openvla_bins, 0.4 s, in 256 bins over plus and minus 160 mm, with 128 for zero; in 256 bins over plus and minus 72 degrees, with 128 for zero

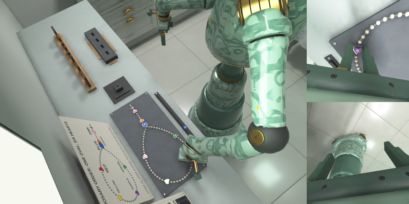R 69 -374 1294, 9 50 86, 21 -86 47, 110. L 166 263 993, 9 50 86, -99 -7 15, 21. Base. Camera 1895, -9 -50 -86

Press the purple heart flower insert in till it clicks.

128 128 128 128 128 128 255 125 111 96 128 128 128 139 128 128 128
